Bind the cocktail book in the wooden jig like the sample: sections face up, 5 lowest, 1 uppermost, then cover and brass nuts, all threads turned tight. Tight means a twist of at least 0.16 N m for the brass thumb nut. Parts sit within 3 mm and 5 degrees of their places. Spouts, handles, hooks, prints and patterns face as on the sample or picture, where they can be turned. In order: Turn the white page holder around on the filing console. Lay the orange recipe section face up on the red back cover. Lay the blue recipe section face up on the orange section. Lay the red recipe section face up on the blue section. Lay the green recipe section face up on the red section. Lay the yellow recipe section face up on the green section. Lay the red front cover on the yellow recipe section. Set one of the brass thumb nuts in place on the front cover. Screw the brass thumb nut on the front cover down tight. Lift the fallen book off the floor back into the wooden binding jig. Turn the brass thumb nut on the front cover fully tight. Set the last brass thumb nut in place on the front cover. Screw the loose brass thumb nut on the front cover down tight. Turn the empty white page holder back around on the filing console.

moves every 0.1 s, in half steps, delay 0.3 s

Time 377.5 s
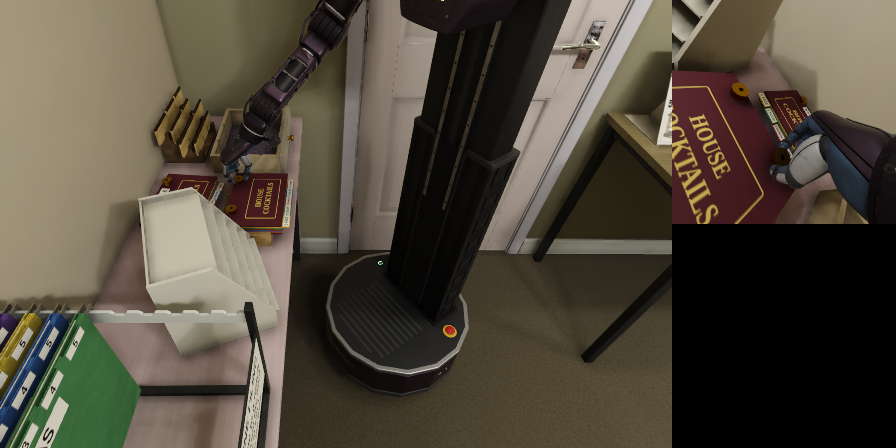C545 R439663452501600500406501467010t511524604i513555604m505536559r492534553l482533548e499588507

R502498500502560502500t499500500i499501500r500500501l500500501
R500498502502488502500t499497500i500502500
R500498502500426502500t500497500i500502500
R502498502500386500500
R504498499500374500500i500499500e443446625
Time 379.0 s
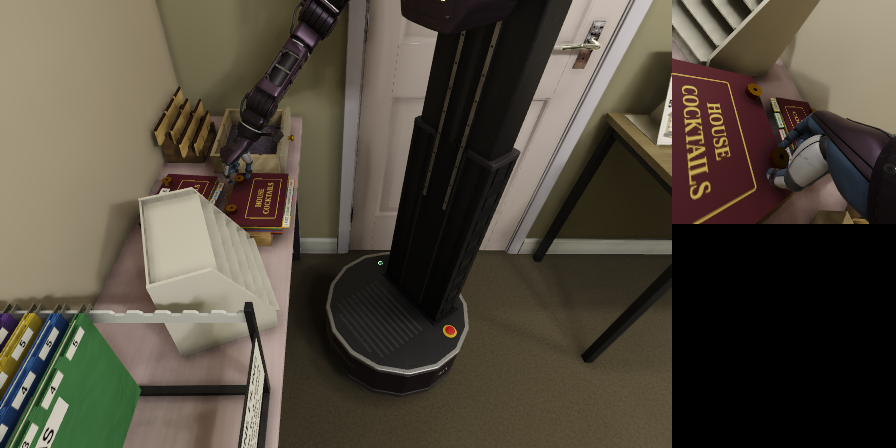C545 R439662453500600500421500439018t512518604i513561605m506536562r492533554l482533549e490581512

R503500495500500500500t500502500i500496499m500500501r500500501l500500501e494496501
R501500496500548500500t501511498i502488498m500500499r500500499l501500499e548538482
R501498496500598500500t502520494i504479493m500500497r500500498l501500498
R502498502500624502500t504526490i504476490
R502500502500630502500t505523492i502480492m500500497r500500498l500500498e592574392
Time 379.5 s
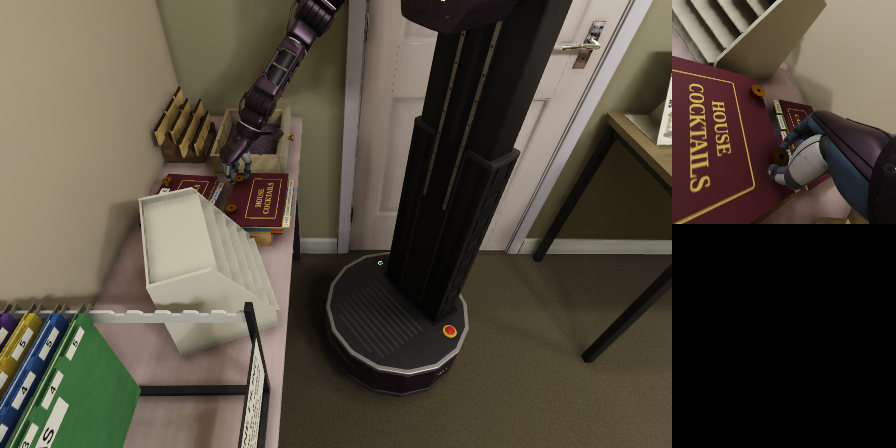C545 R439662453500600500424500435012t513522604i513557604m506536562r491534555l482533549e488579512

R502500502502630502500t505520494i501481493m500500497r500500498l500500498
R502500502502614500500t502511497i501489497m500500499r500500499l500500499
R504500499502582500500t499501500i500499500m500500501r500500501l500500501
R504500499502526500500t498498500i501501500
R502500502502456500500t499497500i501502500e494490550
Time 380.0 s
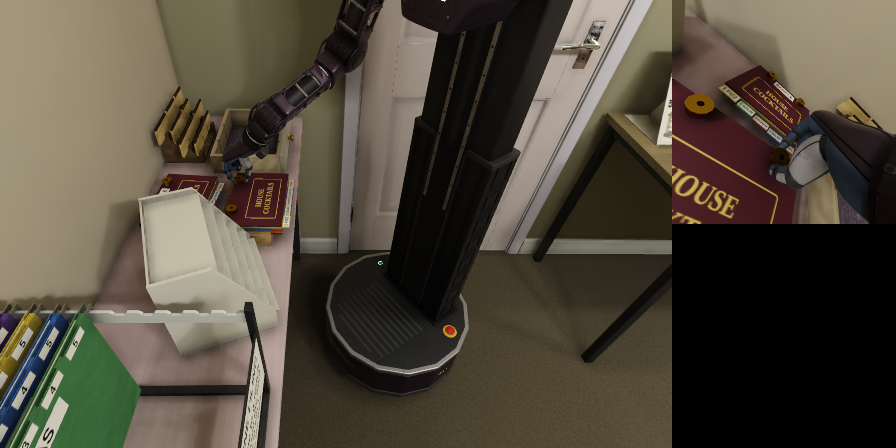C545 R439662453500600499402500519010t512523604i514555605m506536557r492534552l482533547e508596494

R502500502500402500500m500500501
R502498500500378500500
R504498497498370500500e431438623
R503498493498370500500t500499500m500500501
R502498498498386500500t502502500i499499500m500500503r500500503l500500502
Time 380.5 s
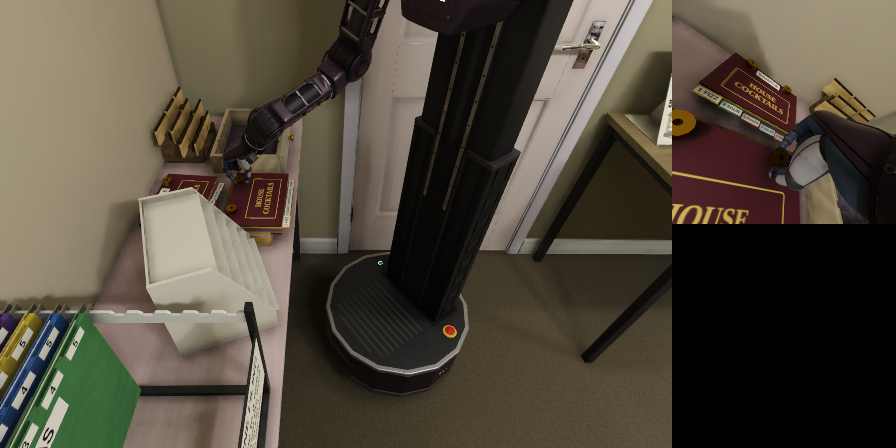C545 R439663453500600500403500524014t511520604i514558605m506536559r492533553l482533548e509596492

R500498502498422500500t503511498i500490498m500500502r500500501l501500501
R500498502500478500500t503521494i501480493m500501498r500501499l501500499e463470512
R502498498500544498500t502524492i503477491m500500497r500500497
R500498498500596500500t501520493i503480492l500500498
R500498502500622500500t501519494i503483494m500500497r500500498l500500498
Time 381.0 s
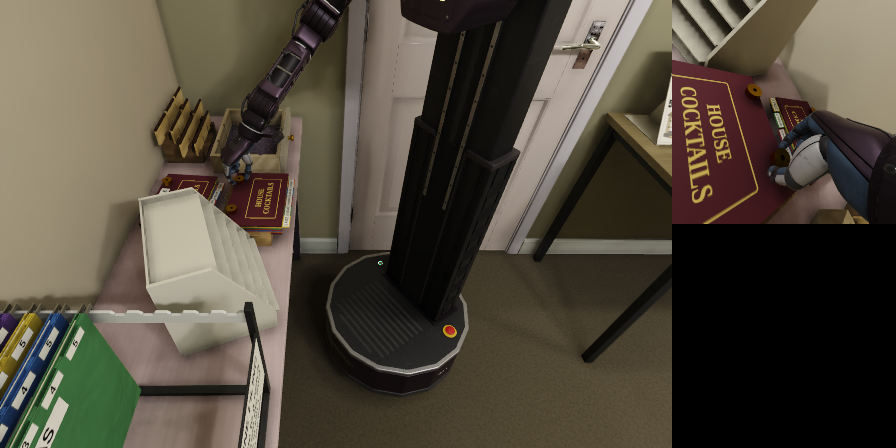C545 R439663453500600500422500437012t513522604i514557605m506536561r492533555l482533549e490581512

R501498504500628502500t502515496i501486496r500500498e588574394
R501498504502630502500t502511497i501489497m500500497r500500498l500501498
R502498502502614502500t500506498i500493498m500500499r500500499l500500499
R504498501502580500500t499501500i501499500m500500501r500500501l500500501
R504500501502522500500t498498500i500501500m500500502
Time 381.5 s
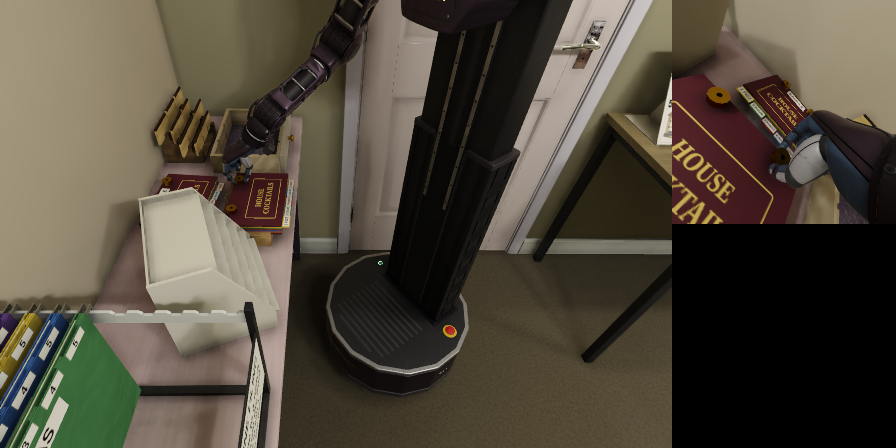C545 R439663452501600499400501498009t512524604i514556605m506537556r492534551l482533546e505593499

R502498502500454500500t499497500i500502500e492490552
R502500502500402502500
R502498500500378500500
R502500498500370500500i500499500e428436619
R501498494498370500500t500497500i499500500m500500502r500500502l500500501
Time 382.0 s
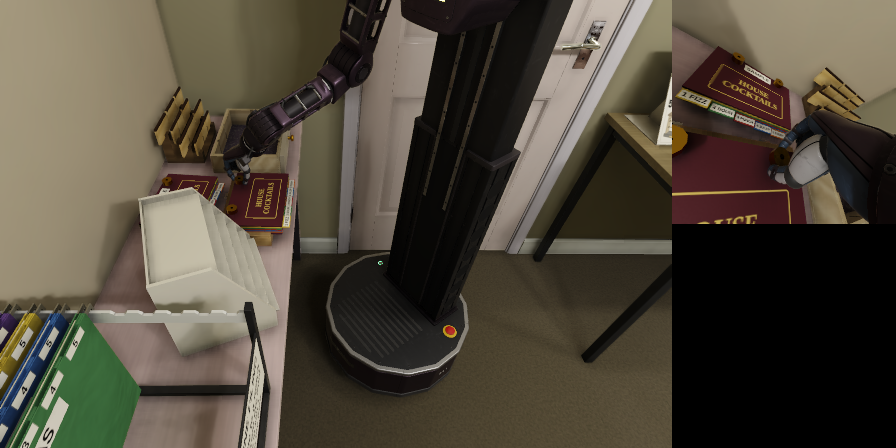C545 R439663453500600500409500541013t513522604i514558605m506536557r492533551l482534546e510597486

R502498498498386500500t501502500i500498500m500500505r500500504l500499504
R500498502498420498500t501511498i501490498m500500503r500501502l501499502
R502498502500476498500t500503500i500496500m500500503r500501502l501500502e464472514
R502498498500544498500t500512497i501488497m500500499r500501499l500500499
R501498496500596500500t500519494i502481493m500500497r500500498l500500498e594572454
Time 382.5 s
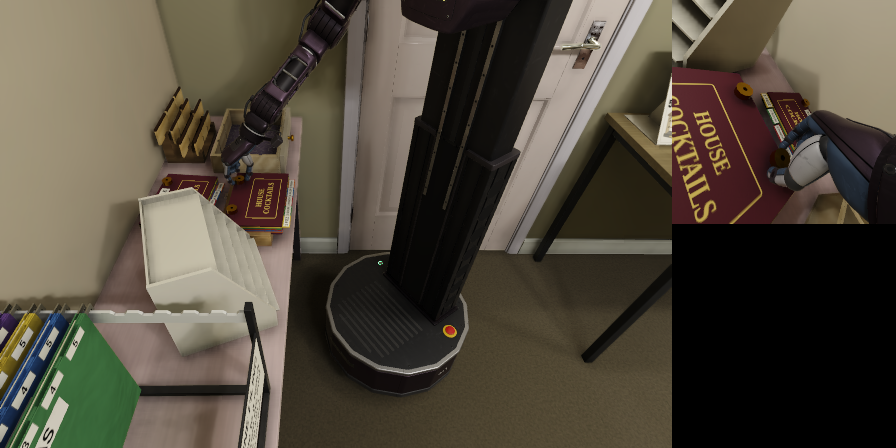C545 R439663452500600500416500446015t512520604i513559605m506536559r492533553l482533548e493583511

R500498502500622502500t501516495i502486495
R501498504500628502500t502513497i502488497m500500497r500500498l501501498
R501498504500630502500t501509498i501491498m500500497r500500498l501501498e561556379
R502498502502612502500t500505499i500495499m500500499r500500499l500500499
R502498500502580502500t499500500i500499500m500500501r500500501l500499501
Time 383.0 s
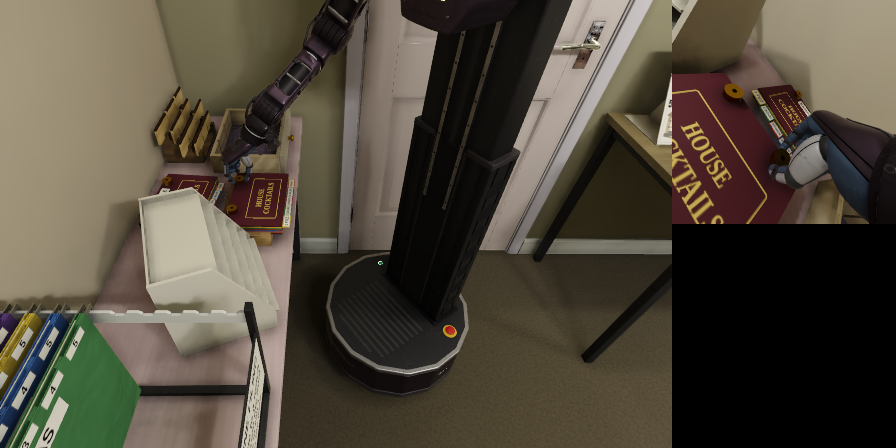C545 R439663452501600500403501478010t512523604i513555605m506536559r492534553l482533547e501590505

R504500499502522500500t499498500i500501500
R502500502500454500500t499496500i500502500m500500502l500500501
R502500502500400500500m500500501
R502498500500376500500e456454627
R501498496500370500500i500502500m500500502r500500501l500500501
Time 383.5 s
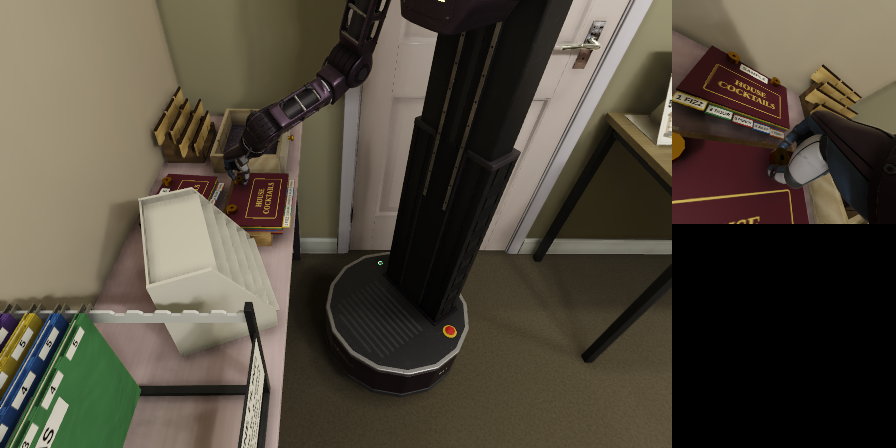C545 R439663453500600500414500551012t513522604i513557606m506536558r492534552l482533547e509598484

R503498493500370500500t500499500m500500503r500500502
R501498496498386500500t500503500i500497499m499500503r500500503l500500502
R502496500498420500500t501511498i501487497m499500501r500500501l500500501
R502498502498474498500t500504499i500496499m500500501r500500501l500500501e462470514
R504498497498542498500t501513497i502489497m500500499r500500499l500500499
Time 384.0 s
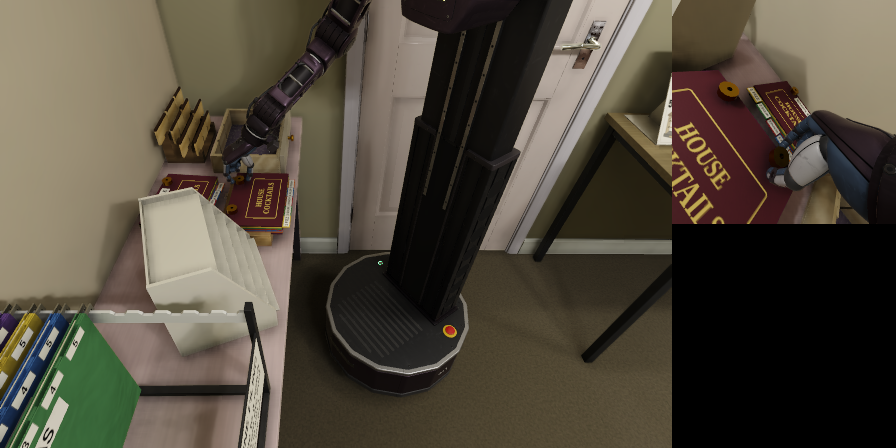C545 R439663453500600501407500463017t513519604i513560606m506536560r492534554l482533548e498587508

R501498496500596498500t501521493i503480493m500500497r500500497l501500498e590570453
R502498500500624500500t502523492i503479492
R500498502502630502500t503521493i502480493m500500497l501501498e586572395
R500498502502630502500t503517495i501483495m500500497r500500498l500500498
R500498502502614502500t502509498i500490497m500500499r500500499l500500499
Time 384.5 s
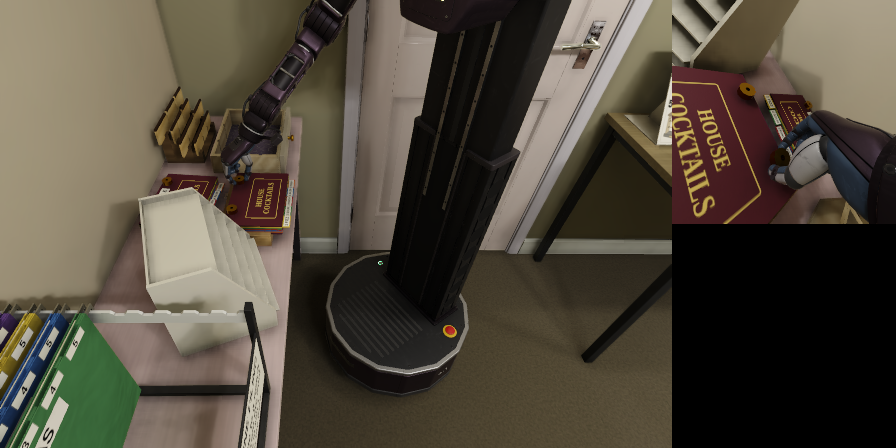C545 R439663452501600500409501458010t512523604i514555605m505536560r492534554l482533548e496586509

R504498501502580502500t499501500i501499500m500500501r500500501l500499501
R504498501502524502500t498498500i501501500m500500502
R502500502500454500500t499497500i501502500l500500501e492490552
R502500502500402500500
R502498500500376500500
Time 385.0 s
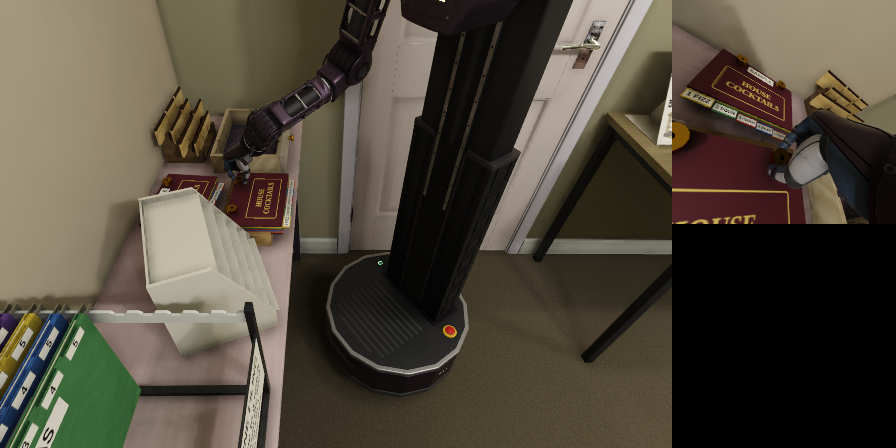C545 R439663453500600500412500548011t513522604i514556605m505536557r492534552l482533546e509598484

R501498496500370500500m500500501e428436619
R503498491498370500500t500499500l500500501
R502498498498392498500i499500500
R500498502498436498500t500499500i499501500m500500501r500500501l500500501
R501498504t501499500i499502500m500500502r500500502l500500501
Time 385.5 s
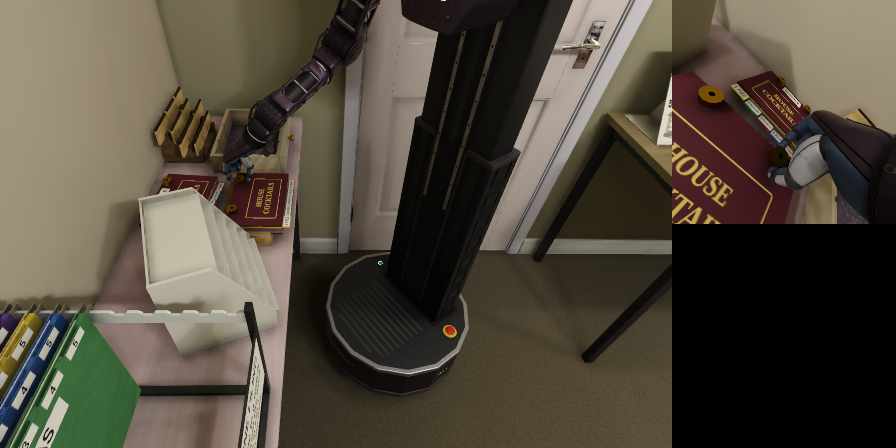C545 R439663453500600501401500483015t512520604i515558605m505536559r492534553l482533547e503591503

Rt501499500i499502500l500500502
Ri499502500m500501502
Rt500499500r500500501
hold
hold
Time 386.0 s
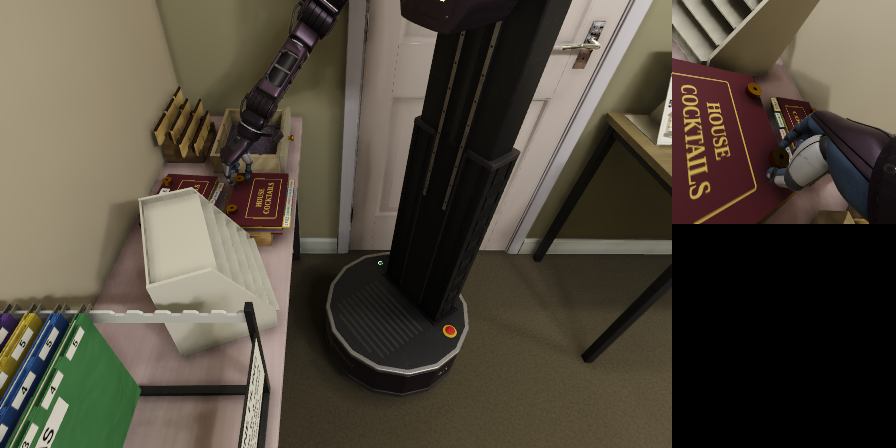C545 R439663453500600500421500439017t512518604i514560605m505536561r492534554l482533549e490581512

R498500500
hold
hold
hold
R502498498500488502500t500504500i500496500
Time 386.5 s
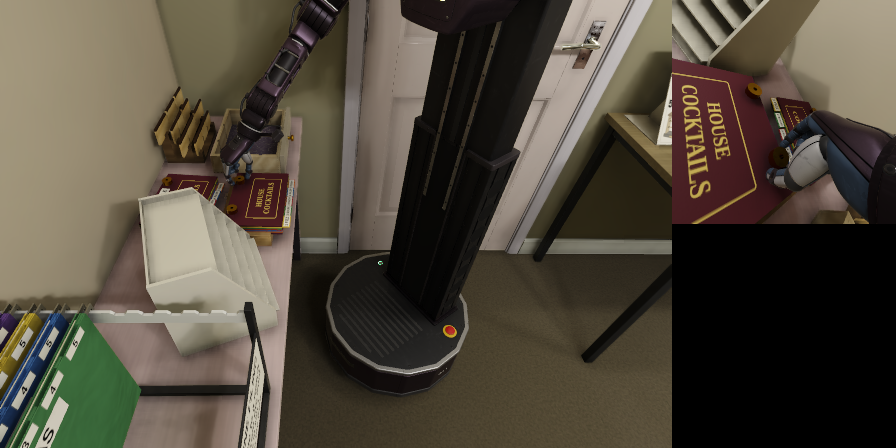C545 R439663453500600500421500439019t513518604i513561605m505537562r492534555l482533550e489580512

R502498498500486500500t500506499i500494499
R501500496500526500500t500503500i500497500e523518490
R499500496500580500500t501508498i501491498m500500499r500500499l500500499
R502498498500616500500t502519494i503482494m500500497r500500498l501500498
R502498502502628500500t504527490i504475489r500500497e598580405
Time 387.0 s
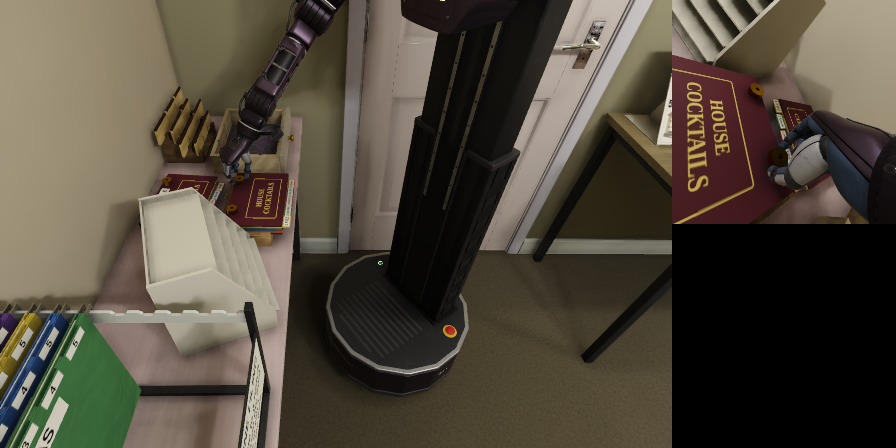C545 R439663453500600500424500435013t513521604i513557605m505537562r492534555l482533550e488579513

R502498502502630502500t504523492i503478491m500500497l501500498
R500498500502624502500t503517495i502483494
R502498498502596502500t501506499i500495499m500500501r500500501l500500501
R502498498502554502500t500499500i499502500
R502500500502482502500t501498500i500502500e494494523
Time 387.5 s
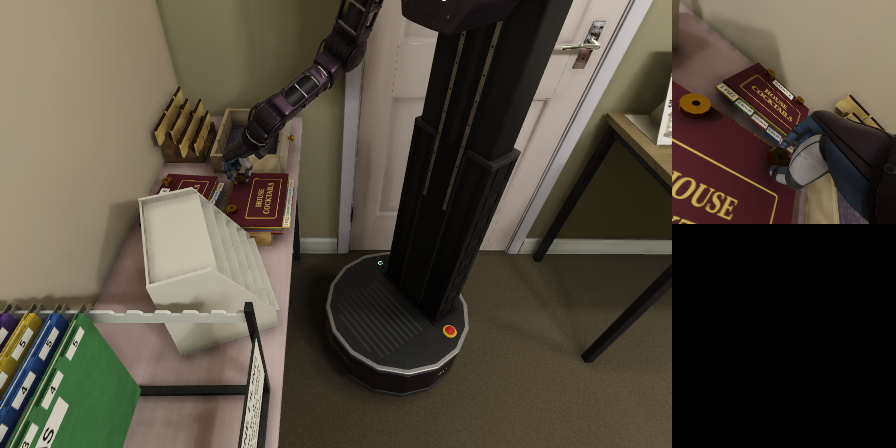C545 R439663453500600499402501521010t511523604i515554605m505537559r492534552l483533548e506594497

R500500502500422500500t501498500i500501500
R502500502500382500500
R502498500500372500500
R503498495500370500500e412426608
R503498495498376498500t501500500i499502500m500500502r499500502l500500501
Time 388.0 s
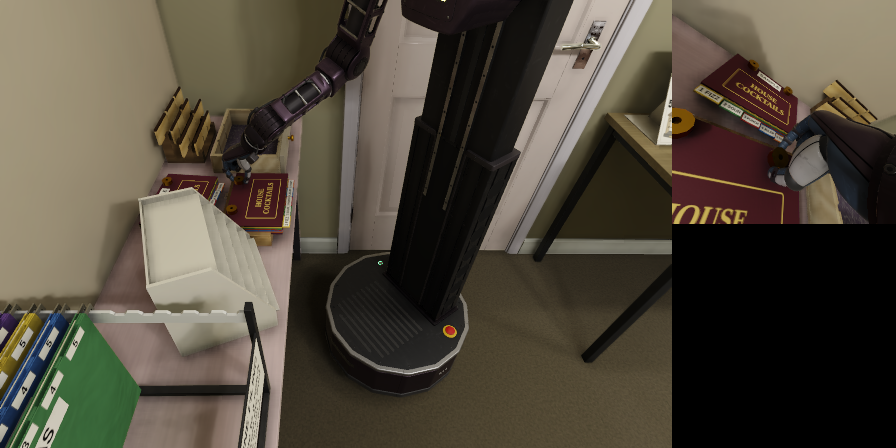C545 R439663453500600500402500522015t512520604i514557605m505537560r492534554l482533549e508596490

R502500502498408498500t502507499i500494499r499500501
R499498504498452500500t502517496i501484495m500500499r500500499l500500499
R502498498500518500500t503525491i503475490m500500497r500500497l500500498e513510496
R501498496500578500500t502525491i504475490l501500498
R502498500500616500500t502523491i503477491m500500497r500500498l501500498
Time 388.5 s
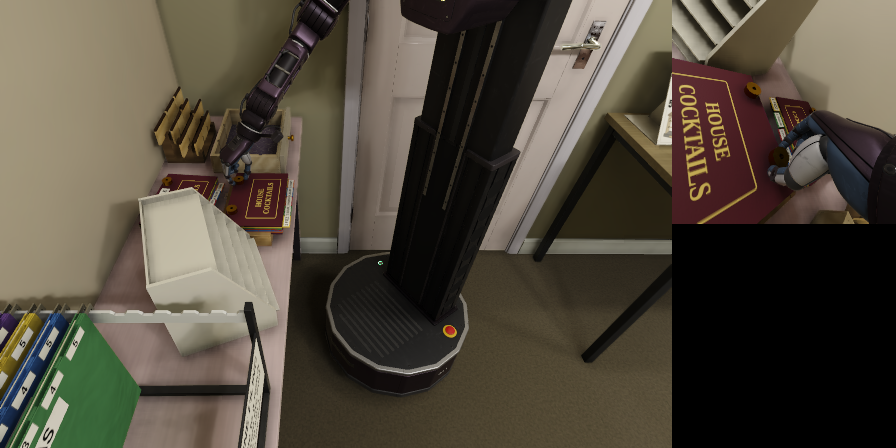C545 R439663453500600500423500436012t513522604i513557605m505537562r491534555l482533550e490581512

R503498504500628500500t504521493i503481493r500500498l501500498e596578407
R501498504500630500500t503516496i503486496m500500497r500500498
R500498500502624502500t502510498i501491498l500500499
R500498500502594502500t500504499i499497499m500500501r500500501l500500501
R502498498502552502500t500500499i499501500
